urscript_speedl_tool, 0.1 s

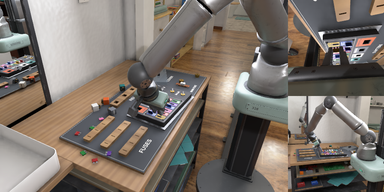R 53 450 682, 28 85 45, -84 -2 55, 17. Base. Camera 521, 0 49 87, 100 0 0

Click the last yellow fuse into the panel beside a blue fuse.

speedl(in_tool([0.002, 0.000, 0.006, 0.00, -0.05, 0.01]), a=5)
rq_move(255)
set_base([0.000, 0.000, 0.00])
